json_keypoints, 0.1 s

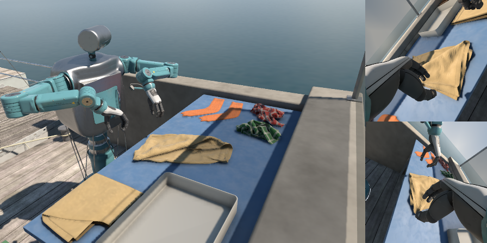R 472 -215 173, 0 0 -100, 36 93 0, 39, tips 16 20 124, 21 74 125, 4 74 125. L 481 56 143, 0 1 -100, -96 27 0, 38, tips 15 -21 124, 21 -73 125, 4 -74 125. Base. Camera 1337 -916 752, -51 73 -46, 83 56 -3
{"right": {"points": [471.6, -214.7, 292.8, 460.9, -242.7, 172.9, 482.3, -187.4, 172.7], "thumb": [15.6, 19.7, 124.4], "index": [21.4, 73.6, 125.1], "middle": [3.9, 74.3, 125.2]}, "left": {"points": [481.1, 55.1, 262.7, 453.3, 63.7, 142.8, 508.8, 48.0, 142.7], "thumb": [15.1, -20.6, 124.5], "index": [21.1, -72.8, 125.5], "middle": [4.1, -73.5, 125.0]}, "base": [0.0, 0.0, 0.000]}

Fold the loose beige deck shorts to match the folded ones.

{"right": {"points": [471.7, -214.9, 292.8, 461.0, -242.9, 172.9, 482.5, -187.6, 172.7], "thumb": [15.5, 19.8, 124.4], "index": [21.4, 73.7, 125.0], "middle": [3.9, 74.1, 125.2]}, "left": {"points": [481.3, 54.7, 262.7, 453.5, 63.4, 142.8, 509.1, 47.7, 142.7], "thumb": [15.0, -20.9, 124.5], "index": [21.1, -73.1, 125.5], "middle": [4.0, -73.9, 125.2]}, "base": [9.2, -1.6, -0.001]}
